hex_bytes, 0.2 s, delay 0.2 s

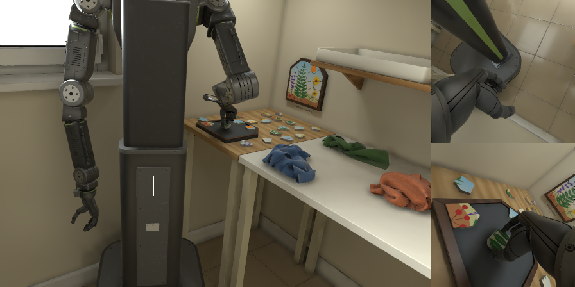R 83 496 1505, 0 100 0, 40 0 92, 26, tips 13 12 105, 13 66 106, 5 37 53, -9 35 47, -18 35 43. L -445 805 1108, -58 80 -19, -80 -60 -8, 40, tips 13 -13 104, 18 -66 105, 3 -66 106, -10 -66 102, -23 -68 92. Base. Camera 1335, 3 37 93, 100 -8 0

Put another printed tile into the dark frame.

7FA7FE830800800800DC2800800800800800800800800800800800800800800800800800800800800800805800800800800800800800800800800800800800800800800800800
